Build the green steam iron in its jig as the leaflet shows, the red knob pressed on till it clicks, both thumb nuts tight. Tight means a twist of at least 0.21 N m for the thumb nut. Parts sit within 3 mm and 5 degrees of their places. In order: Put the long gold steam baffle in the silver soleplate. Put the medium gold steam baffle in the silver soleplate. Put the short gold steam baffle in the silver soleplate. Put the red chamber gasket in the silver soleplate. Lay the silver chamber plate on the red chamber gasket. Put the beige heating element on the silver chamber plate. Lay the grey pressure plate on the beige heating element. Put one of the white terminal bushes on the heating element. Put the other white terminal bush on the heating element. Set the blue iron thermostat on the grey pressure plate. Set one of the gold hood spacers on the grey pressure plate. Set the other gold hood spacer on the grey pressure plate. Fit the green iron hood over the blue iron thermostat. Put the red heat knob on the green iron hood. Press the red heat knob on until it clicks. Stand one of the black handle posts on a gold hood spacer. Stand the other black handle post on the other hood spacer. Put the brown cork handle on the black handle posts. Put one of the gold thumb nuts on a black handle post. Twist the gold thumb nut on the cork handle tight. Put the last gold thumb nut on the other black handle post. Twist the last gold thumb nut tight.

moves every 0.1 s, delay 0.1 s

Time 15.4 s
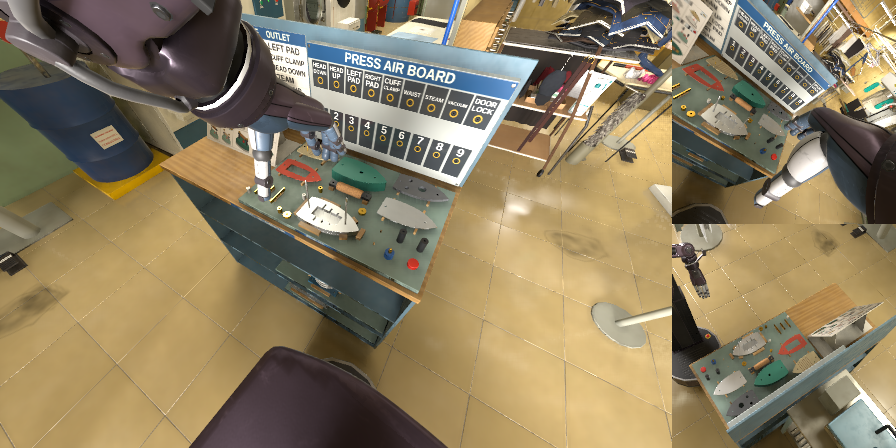C553 R489545305500600500559500580080t513490603i518589604m503590605r489590602l476588586e529483248 E536553

hold
Rm500499500
Ri498500500m500484499r500491501l500498501
Ri496500500m500463488r500464495l502480506
Ri496500500m501454468r502447472l505455497
Rm502466464r502459456l506450473
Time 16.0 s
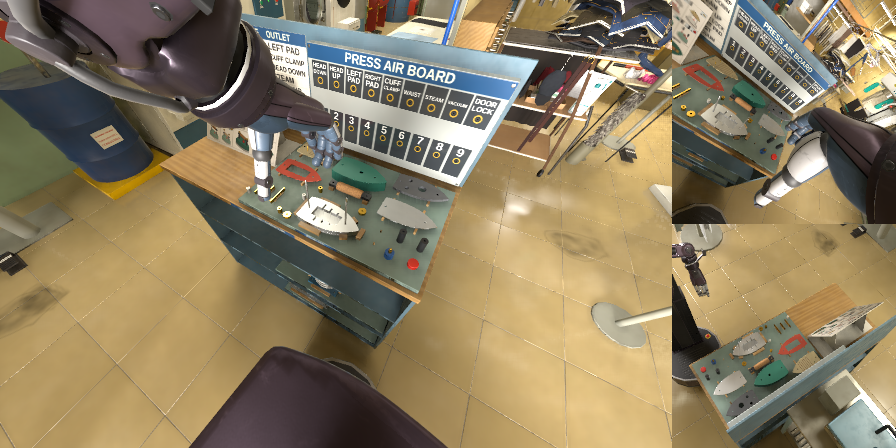C553 R489545305500600500559500581067t513490603i514589604m504551591r490551594l479563591e529483248 E536553

Rm501486475r502482464l503470461
Rl502491470
Rm500499495r500500496l500500487
Rm500500496r500501496
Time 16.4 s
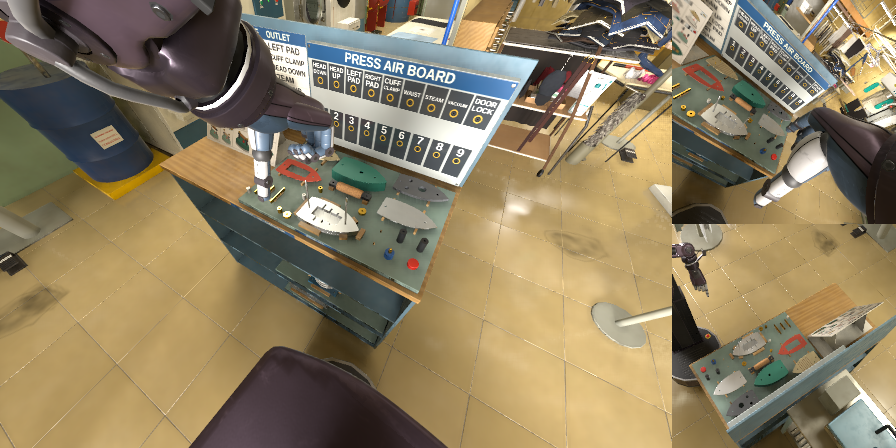C553 R489545305500600500559500581060t513489603i513588604m505537566r491533559l482532552e529483248 E536553

B500502500
Rr500500498 B500508500
B500516500
B501524500
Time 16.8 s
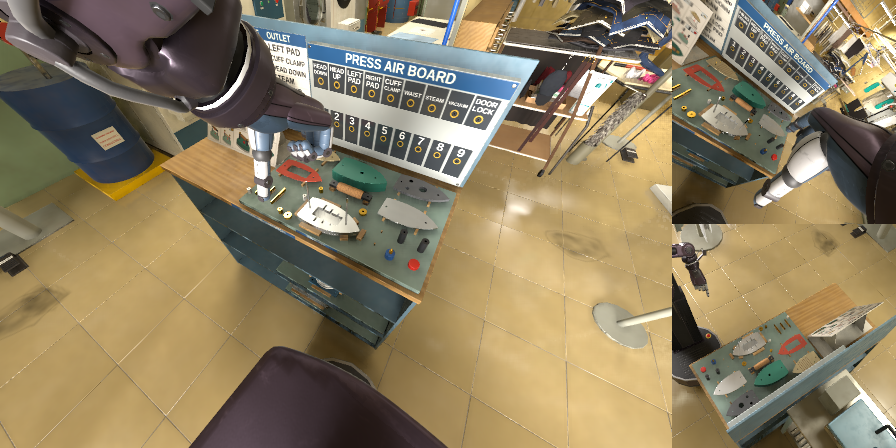C553 R488545305500600500559500581060t513489603i513588604m505537563r492534556l482532551e528483249 E536553

B501532501
B501539501
B501545501
B501551500
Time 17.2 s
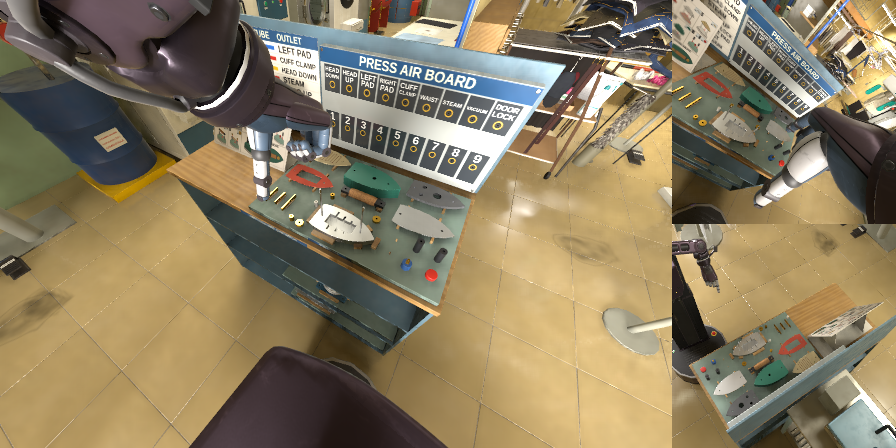C553 R488545305500600500559500581060t513489603i513588604m505537563r492534556l482532551e528484248 E536553

B501556500
B501560501
B501563501
B501566501
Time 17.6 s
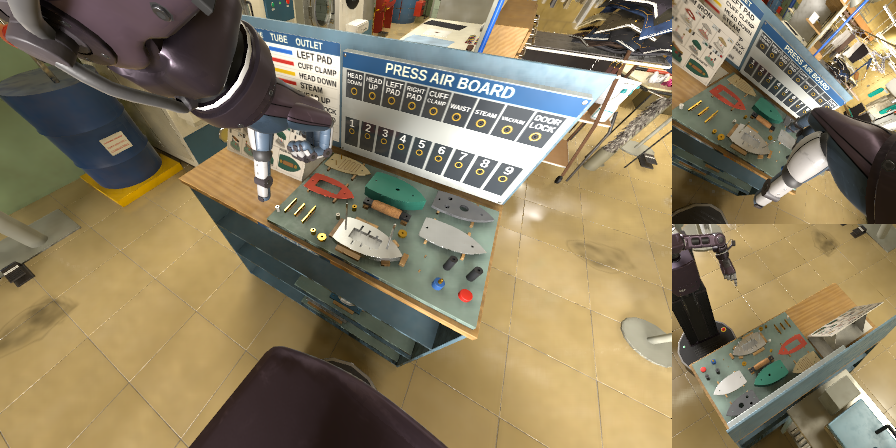C553 R489545305500600500559500581060t513489603i513588604m505537563r492534556l482532551e529483248 E536553

B501567501
B501569501
B501568501
B501566501
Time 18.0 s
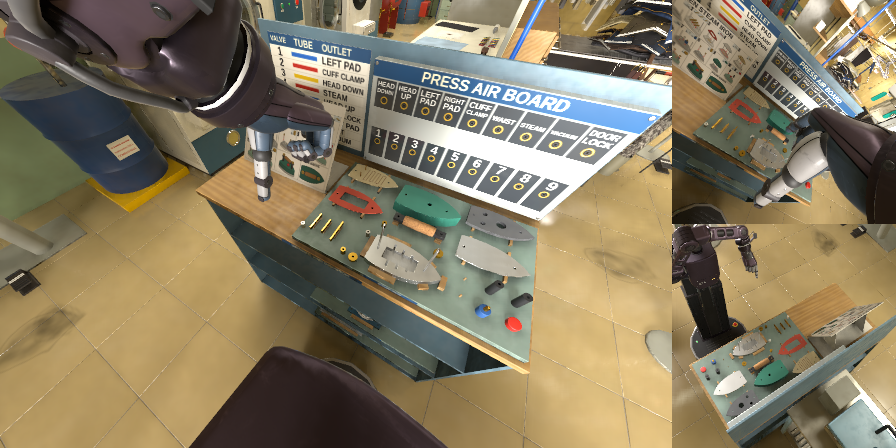C553 R489545305500600500559500581060t513489603i513588604m505537563r492534556l482532551e529483248 E536553

B501563501
B502561501
B502556500
B501551500
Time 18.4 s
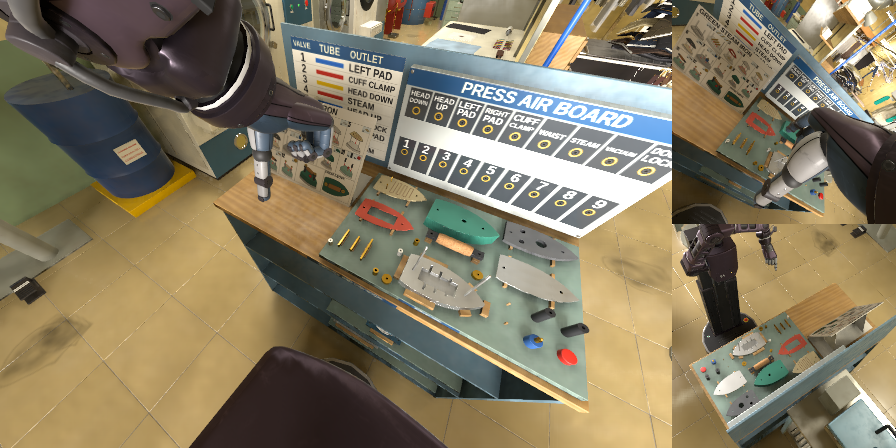C553 R489545305500600500559500581060t513489603i513588604m505537563r492534556l482532551e530483247 E536553

B500546501
B500539501
B501531500
B501524500
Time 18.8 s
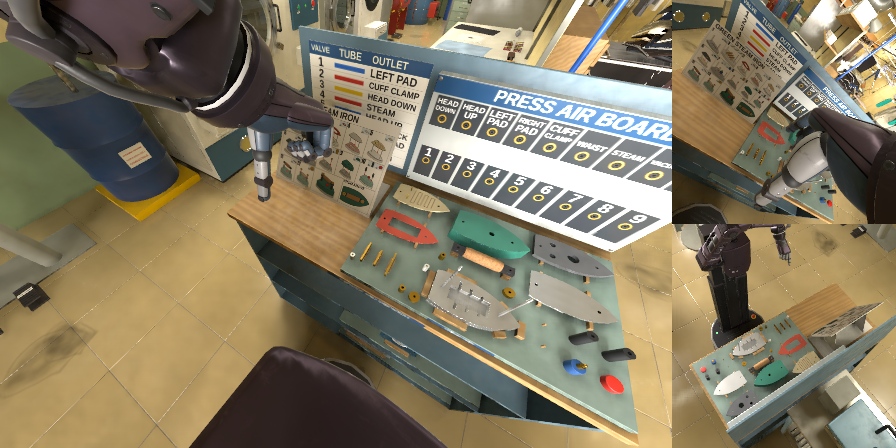C553 R489545304500600500559500580060t513489603i513588604m505537563r492534556l482532551e530483247 E536553

B500516500
B500509500
hold
hold
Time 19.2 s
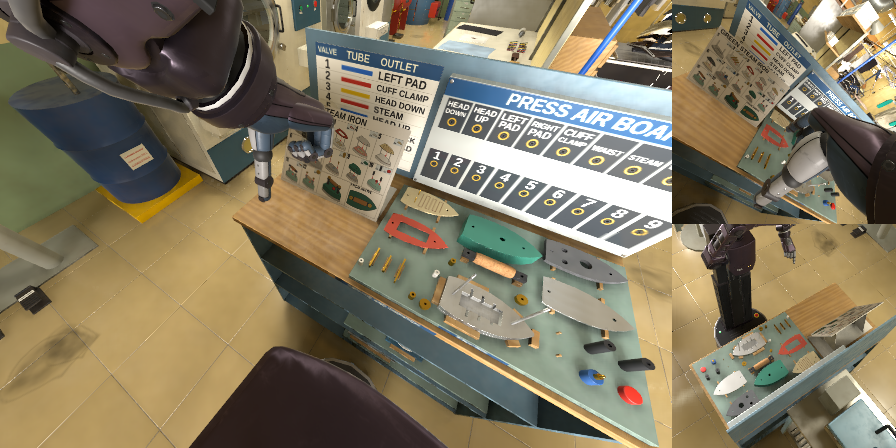C553 R489545304500600500559500580060t513489603i513588604m505537563r492534556l482532551e530483247 E536553

hold
hold
hold
hold
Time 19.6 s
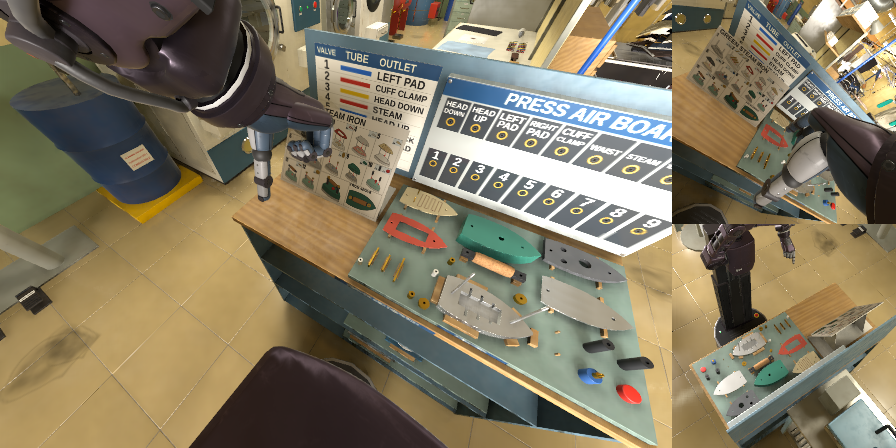C553 R489545305500600500559500581060t513489603i513588604m505537563r492534556l482532551e529483248 E536553

R500502500
R500508500e500508500
R500516500e500517500
R500524500e500523500
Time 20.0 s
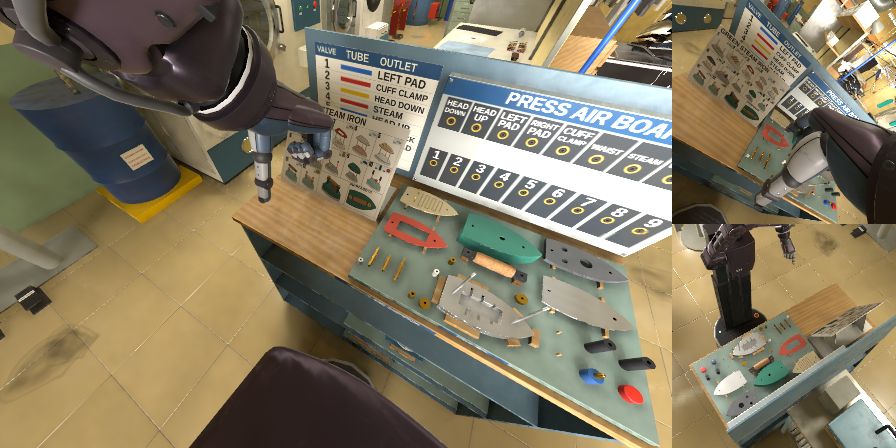C553 R488545305500600500559500581060t513489603i513588604m505537563r492534556l482532551e529484248 E536553

R500529500e500524501
R500527500e500523501
R500523501e500523500
R500522500e500523500
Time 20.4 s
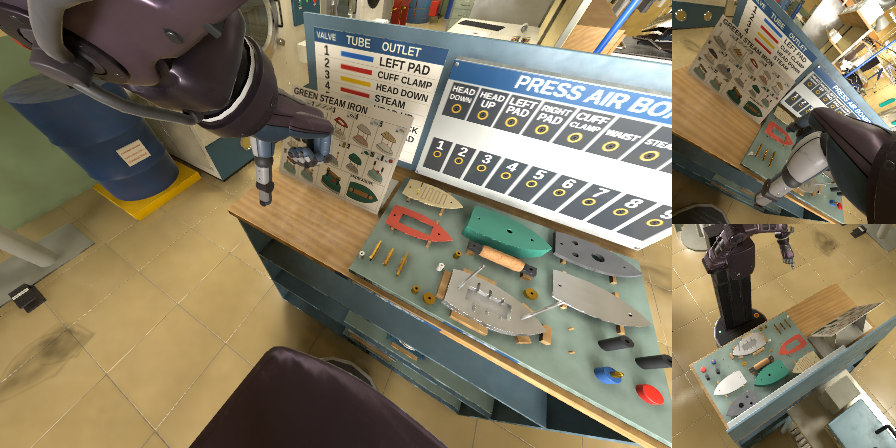C553 R489547305500600500559500581060t513489603i513588604m505537563r492534556l482532551e529484248 E536553

R500522500e500523500
R500523500e500523500
R500523500e500523500
R500520500e500523499
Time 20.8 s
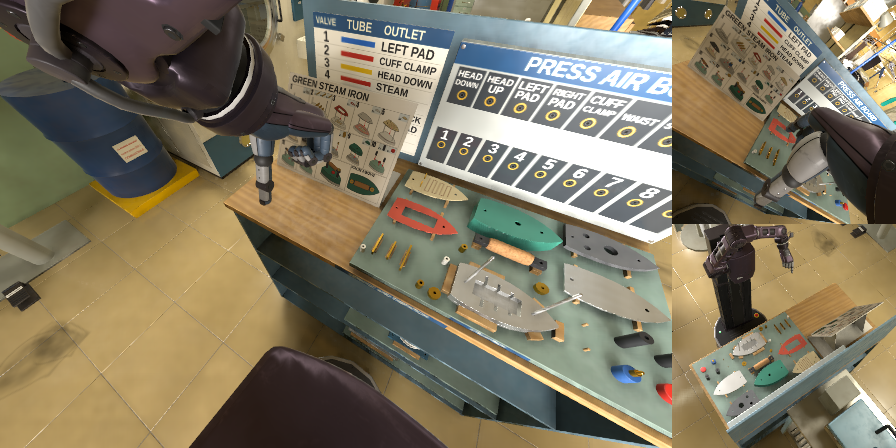C553 R489547305500600500559500581060t513489603i513588604m505537563r492534556l482532551e529484248 E536553

R500512500e501518498
hold
hold
hold
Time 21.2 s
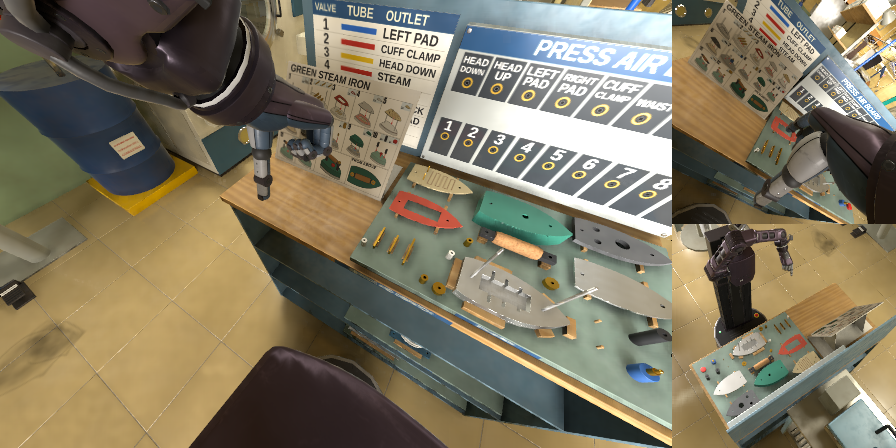C553 R489545305500600500559500580060t513489603i513588604m505537563r492534556l482532551e529483248 E536553

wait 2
E499500
R500501500 E484498
E457494
E431490
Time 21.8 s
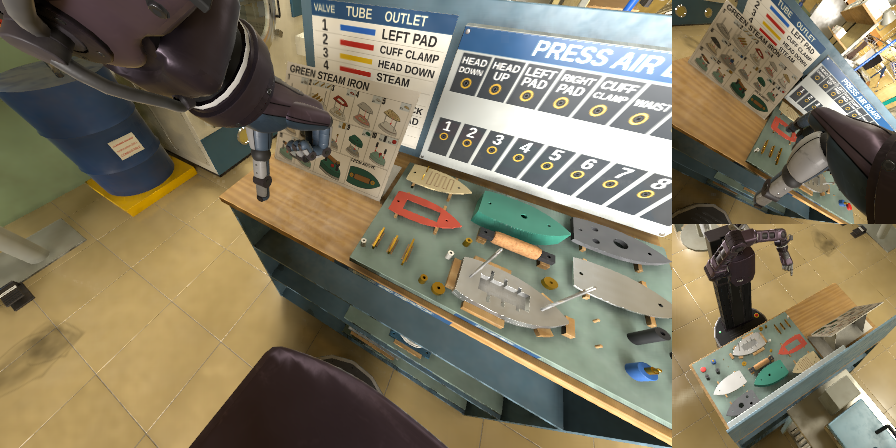C553 R486545304500600500557500582060t513489603i513588604m505537563r492534556l482532551e529483249 E535553

E419489
E430490
hold
hold
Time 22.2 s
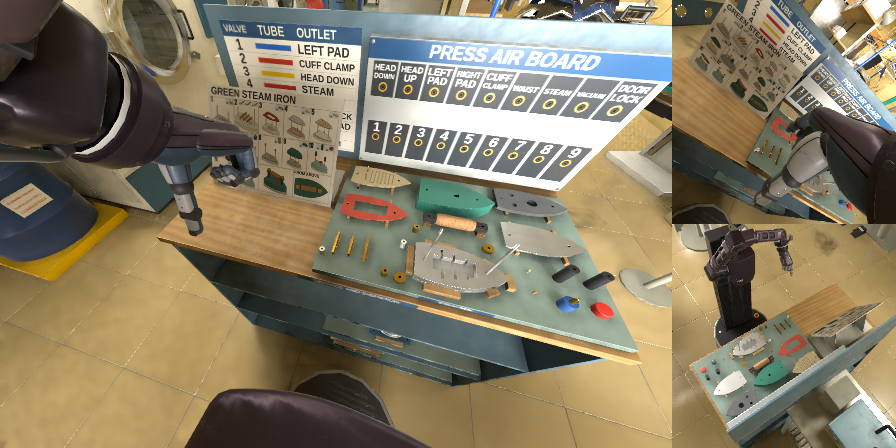C550 R465546295500600500529500596060t513489603i513588604m505537563r492534556l482532551e522484255 E517550

hold
hold
hold
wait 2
R507510506
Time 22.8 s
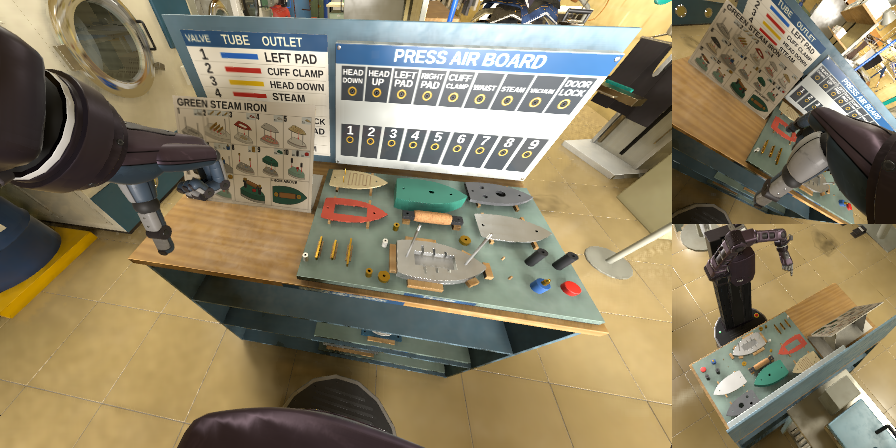C550 R462546294500600500525500597060t513489603i513588604m505537563r492534556l482532551e521484256 E514550

R515522512500499500500e511505516
R524534519e519510528
R530540523500498500500e524517539
R532544525e527524545
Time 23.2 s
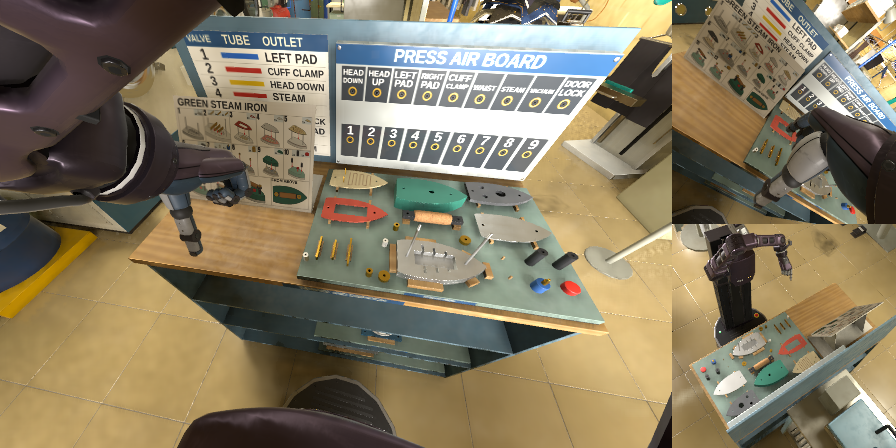C550 R469555299500600500524500597060t513489603i513588604m505537563r492534556l482532551e527488266 E514550

R532545525500498500500e528529545
R531545524e530535545
R531545524500498500500e531539542
R531545524e533544539
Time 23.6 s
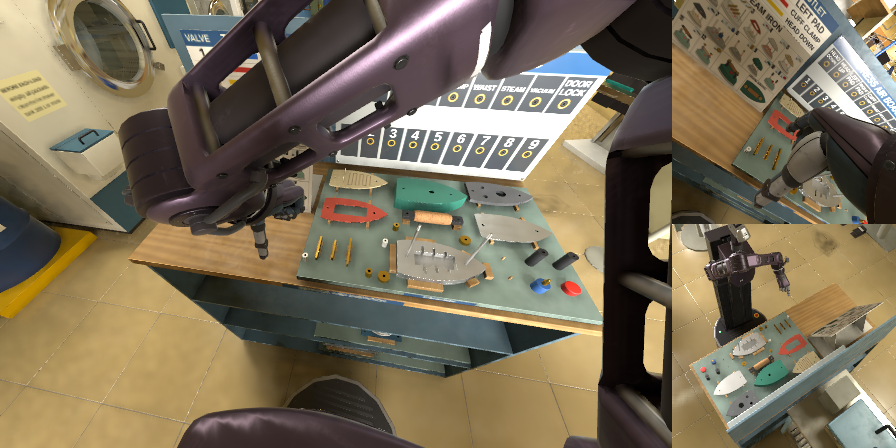C550 R481573308500600500521500598060t513489603i513588604m505537563r492534556l482532551e539501283 E514550

R532545524501498500500e535549534
R532546524e529539523
R532545524e521525512
R531544523500499499500e518521509
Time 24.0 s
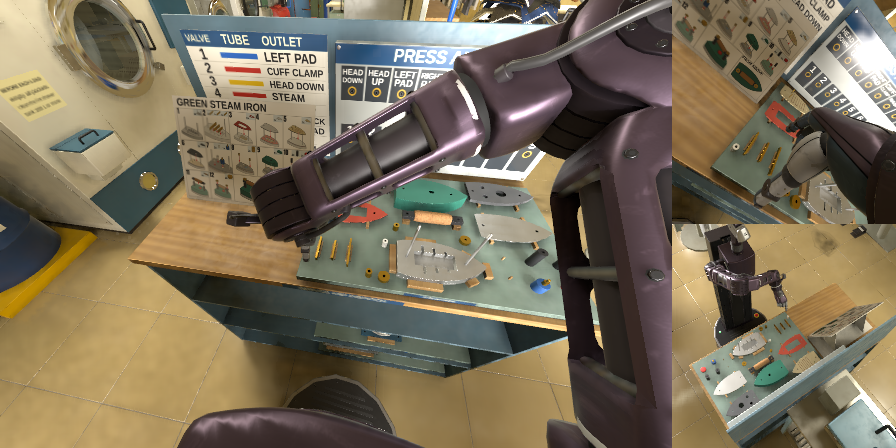C550 R493591318500600500519500598060t513489603i513588604m505537563r492534556l482532551e550516293 E514550

R530543523500498500500e520526509
R530543523500498500500
R528540521501498500500e524534508
R520532515e521535507
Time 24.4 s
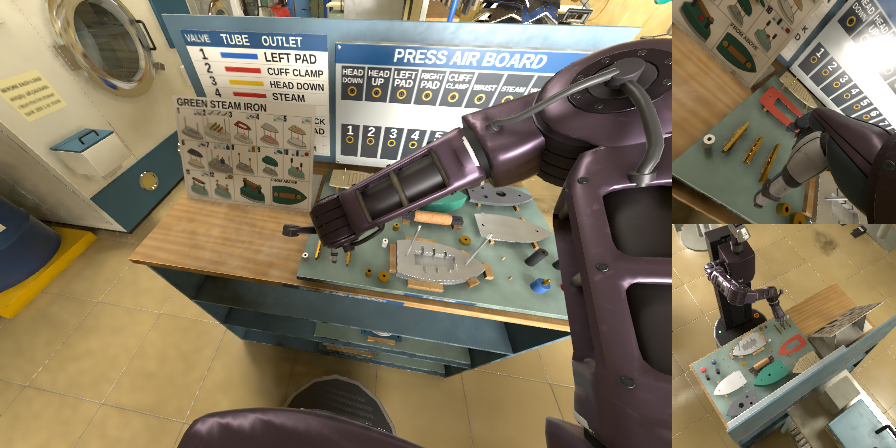C550 R505608327500600499517501599060t513489603i513588604m505537563r492534556l482532551e559527296 E514550

R511523508e513527505
R503512503e506513502
R499504500e501505501
hold
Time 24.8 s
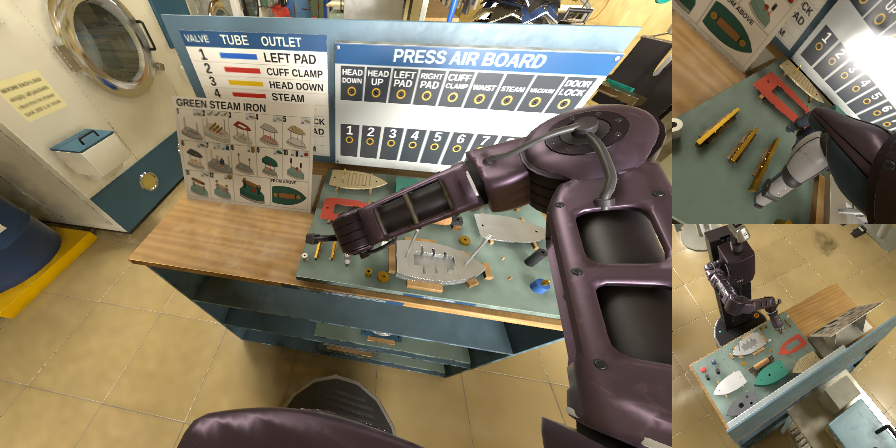C550 R510616331500600500516500599060t513489603i513588604m505537563r492534556l482532551e562534297 E514550

hold
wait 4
R498499499
hold
hold
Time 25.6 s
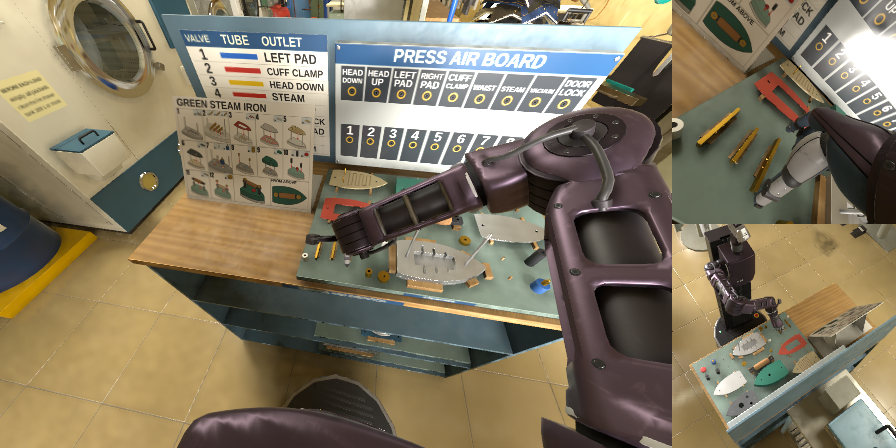C550 R509616331500600500516500599060t513489603i513588604m505537563r492534556l482532551e562534298 E514550

hold
R499506498
R499512496
R499515497500499500500
R499513498
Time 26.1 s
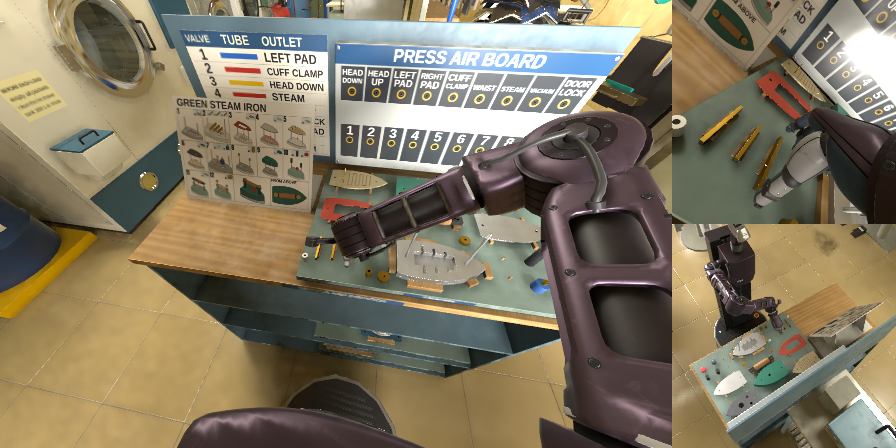C550 R509619330500600500516500599060t513489603i513588604m505537563r492534556l482532551e561537298 E514550

R499508499
hold
hold
hold
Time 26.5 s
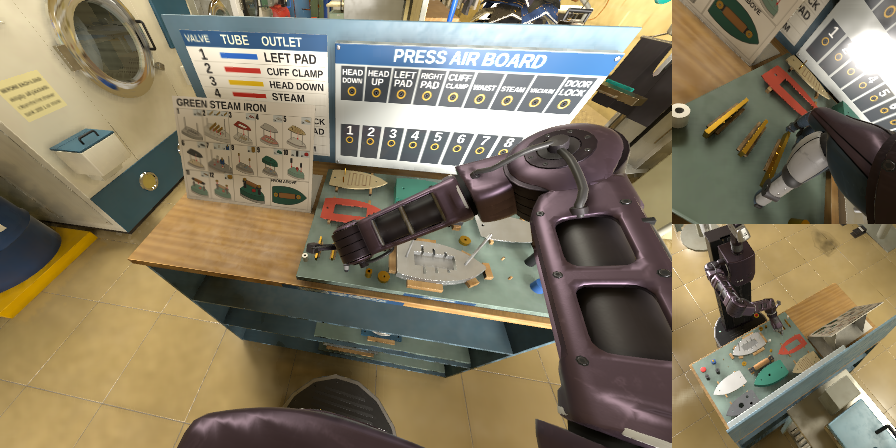C550 R509622330500600500515500599060t513489603i513588604m505537563r492534556l482532551e561539299 E514550

Rt500505501i499495501
hold
Rt500508501i500501500
Rt500507502i500498501l501501499
Rt500512503i500491502m500500497r500500498l501501498
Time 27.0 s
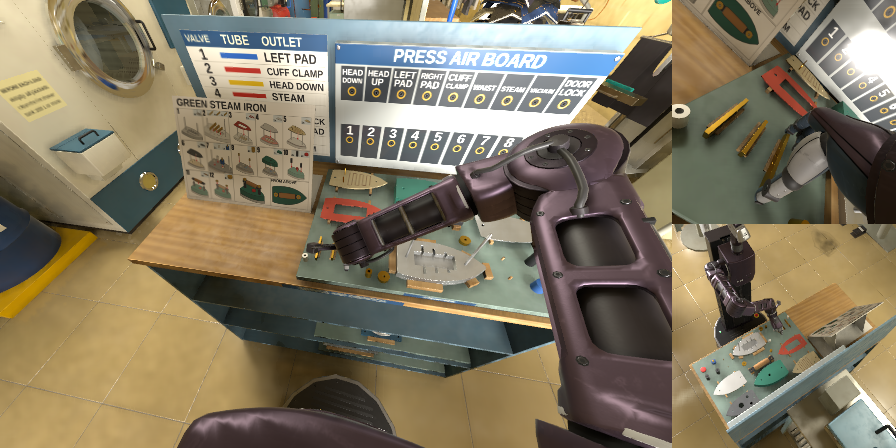C550 R509621330500600500515500599055t513494604i513585605m505537563r492534556l482532551e561539299 E514550

Rt500515502i500482503
R499498500t500516502r500500497l500500498
R499494500m501500497l500500498
R499485499r500500498
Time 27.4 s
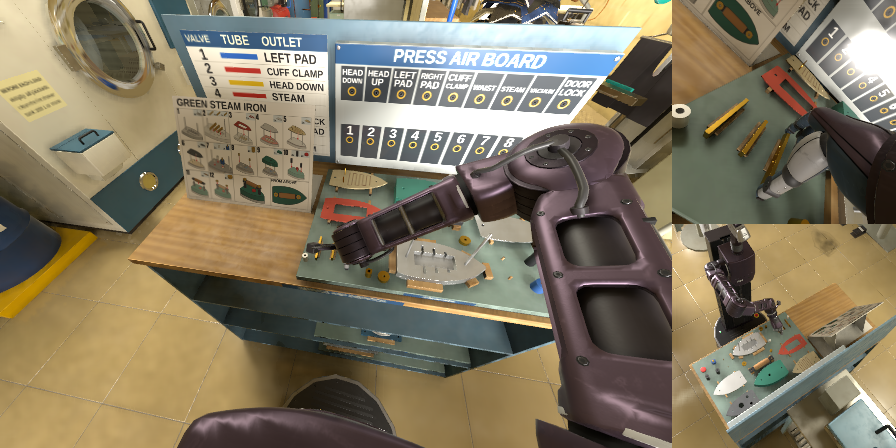C550 R509621330500600500515500599052t513495605i512584605m505537560r492534553l482533548e561538299 E514550

R499474499m500500497r500500498l501500498
R499461499
R499450499m500500497r500500498l500500498
R505444499
